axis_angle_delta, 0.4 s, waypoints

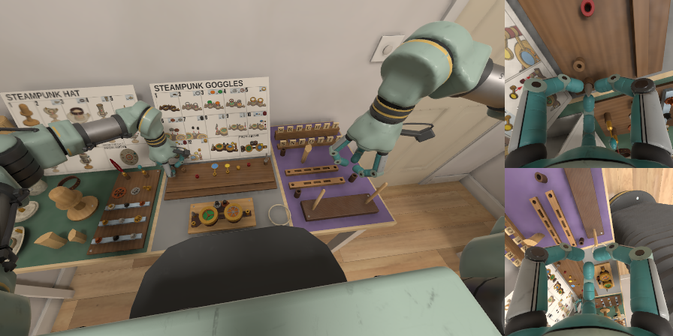R 344 -290 1035, 0 0 -100, -67 74 0, 16, tips 0 -16 132, 14 8 132, -14 8 133. L 564 229 829, 0 0 -100, -99 -14 0, 19, tips 0 18 132, 15 -9 133, -15 -9 133. Base. Head -8 52. Camera 100 -11 1386, 61 -9 -79, -14 -99 0

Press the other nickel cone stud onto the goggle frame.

right position: 0.0 0.0 0.0; gripper: 1.5; thumb: 0.0 0.0 0.0; index: 0.0 0.0 0.0; middle: 0.0 0.0 0.0
left position: 0.0 0.0 0.0; gripper: 0.5; thumb: 0.0 -0.7 0.1; index: -0.6 0.4 0.0; middle: 0.7 0.5 0.0
base: 0.0 0.0 0.0
